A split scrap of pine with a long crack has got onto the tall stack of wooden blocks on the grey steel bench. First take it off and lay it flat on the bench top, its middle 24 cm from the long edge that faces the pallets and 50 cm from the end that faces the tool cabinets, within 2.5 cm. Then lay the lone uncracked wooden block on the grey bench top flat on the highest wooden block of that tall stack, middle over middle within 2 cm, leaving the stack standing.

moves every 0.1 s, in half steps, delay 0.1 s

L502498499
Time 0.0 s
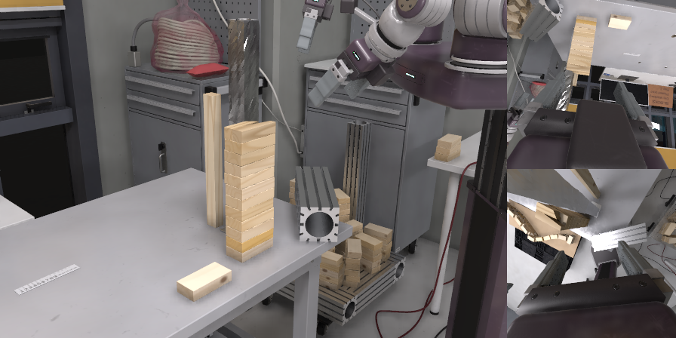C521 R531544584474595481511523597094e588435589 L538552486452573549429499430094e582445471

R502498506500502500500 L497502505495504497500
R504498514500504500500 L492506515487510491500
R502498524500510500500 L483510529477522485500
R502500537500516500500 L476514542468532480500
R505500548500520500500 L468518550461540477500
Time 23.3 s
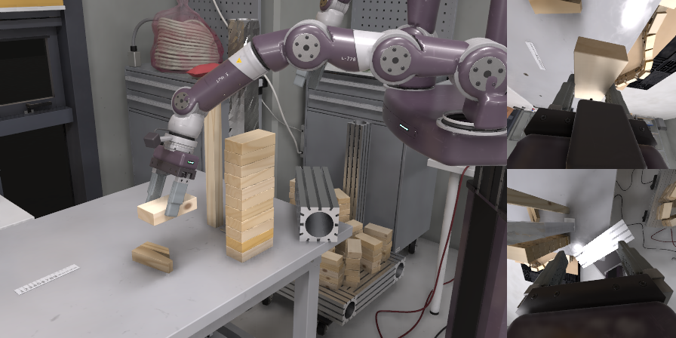C521 R535572610469595491545523586094e590463593 L452617497473591469574499433056e528531505

hold
hold
L511482503
L523462508
L537440515500502500500
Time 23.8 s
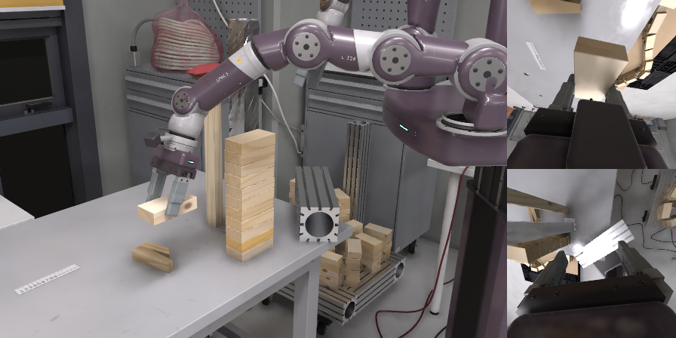C521 R535572610469595491545523586094e591463593 L453616498473591469574500433056e528529505

L549424520
L554412523500502500500
L556410524501502498500
L557414528501502498500
L561418535499502498500
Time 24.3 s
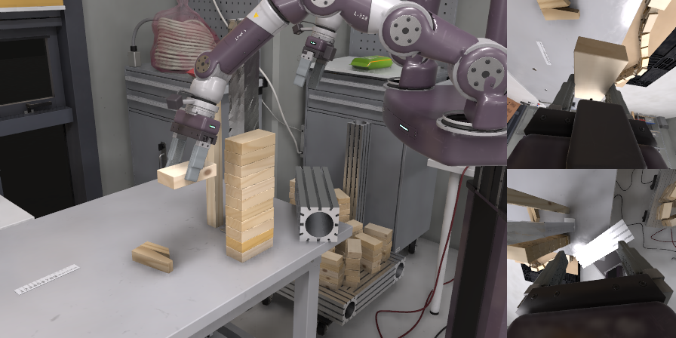C521 R535572610469595491545523586094e591463593 L464597503471591470573501431056e537504508

L563426543499502498500
L566436553
L567452565
L567470573
L567484579
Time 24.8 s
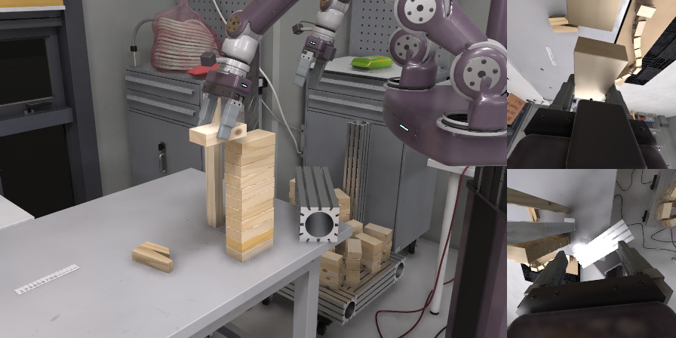C521 R535572610469595491545523586094e591463593 L481579516471591471572501430056e551487513

L563496580
L550510571
L535522555
L522526536
L511522520502502499500
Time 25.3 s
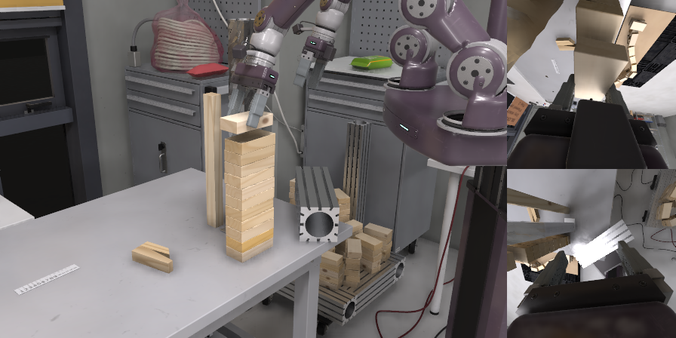C521 R535572610469595491545523586094e590463593 L494580535471591470572500430056e557485523

L506512507
hold
hold
hold
L502500499
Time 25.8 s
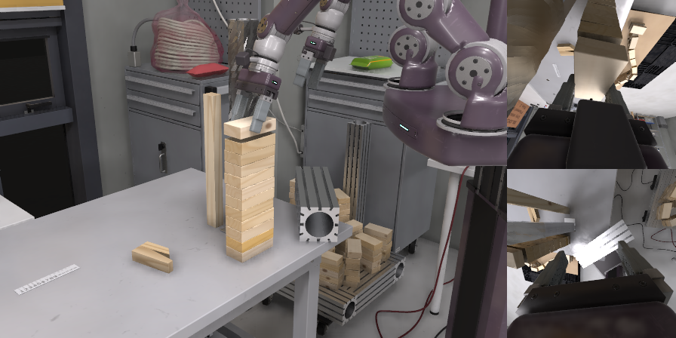C521 R535572610469595491545523586094e591463593 L496583538471591471571500430056e557486525

L501504498
L501506498
L503506497
L503506497
L503506497
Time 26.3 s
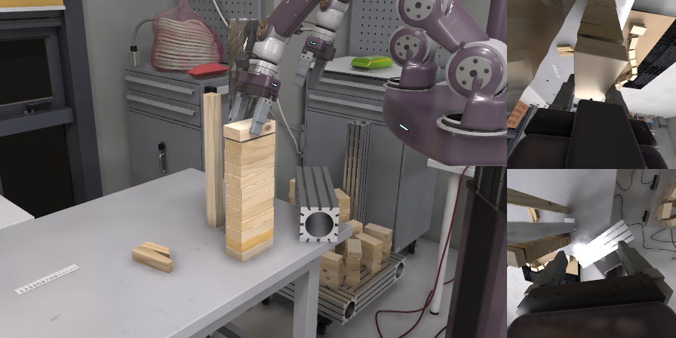C521 R535572610469595491545523586094e590463593 L495585538471591471571500430056e556487525

L502506499
L503498497
L503496497
L501498498
hold
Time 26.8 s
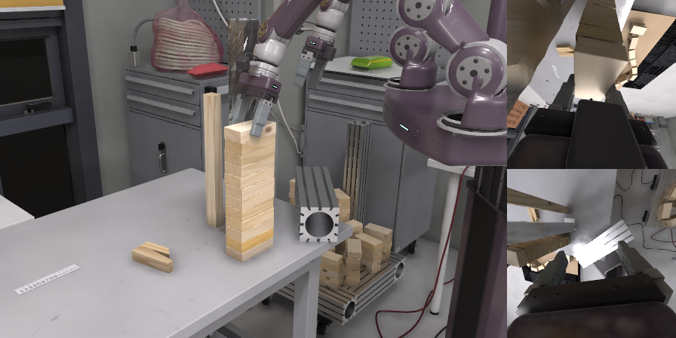C521 R535572610469595491545523586094e590463593 L496585538471591471571500430056e556488525

hold
hold
L502498499500500500518
hold
hold
hold
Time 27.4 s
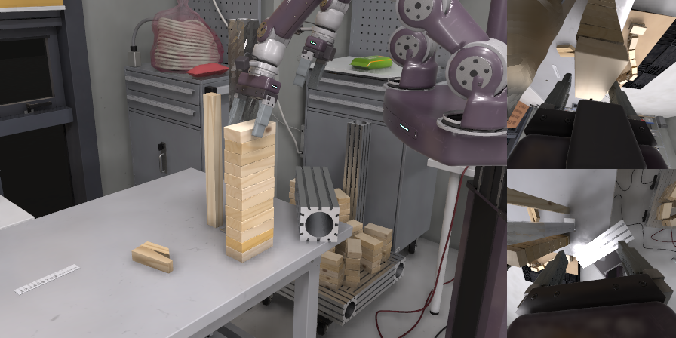C521 R535572610469595491545523586094e590463593 L495585538472591471571500430074e556488525

L503498497
L503488497
L503474497
L507454496
L512438493
L529438484499506502500
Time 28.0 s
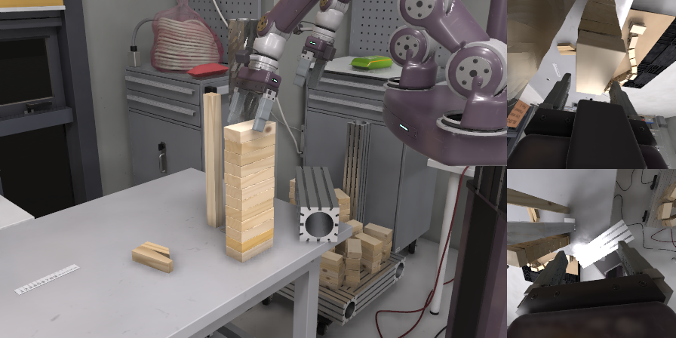C521 R535572610469595491545523586094e590463593 L496580538471591471571500430074e558485524

L547452473495514505520
L561466465494518508500
L567476463493518506500
L556484468495514503500
L539488477495510503500
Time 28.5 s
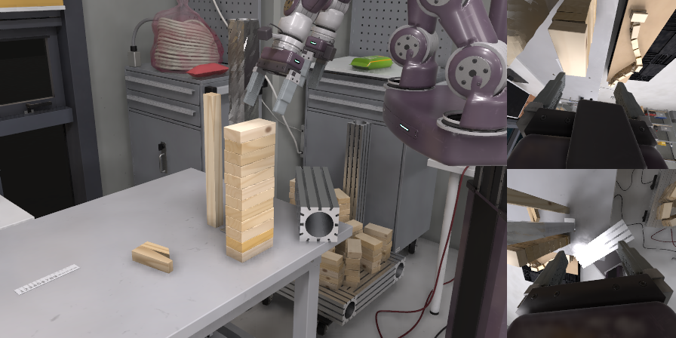C521 R535572610469595491545523586094e590463593 L508569531463589472562501422094e572473517

L523494486
L509498495500502500500
hold
L501500498
hold
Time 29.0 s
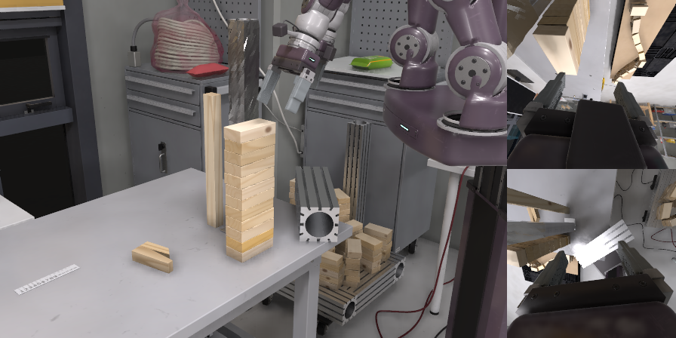C521 R535572610469595491545523586094e590463593 L513568528460587472558501419094e576470514

hold
hold
hold
hold
hold
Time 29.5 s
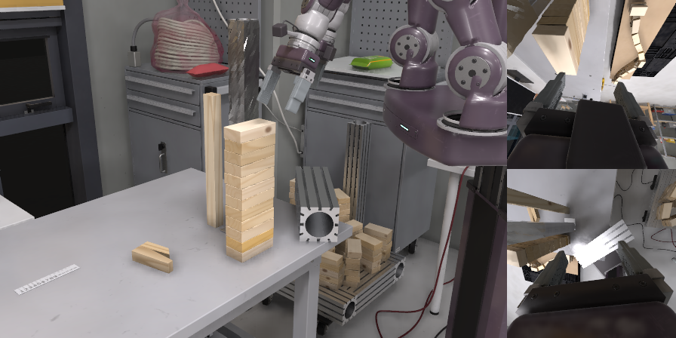C521 R535572610469595491545523586094e590463593 L513568528461588472558500419094e576470514

hold
hold
hold
hold
hold
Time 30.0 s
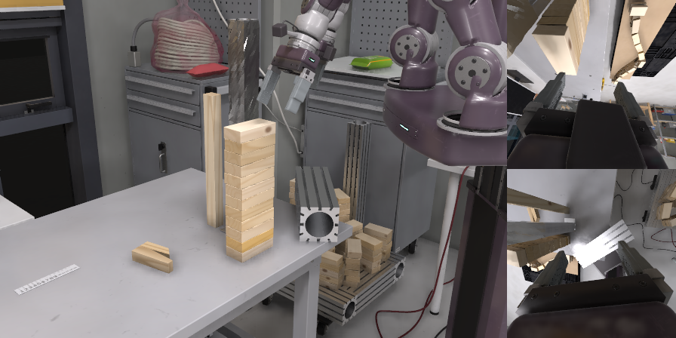C521 R535572610469595491545523586094e590463593 L513568528461588472558500419094e576470514

done
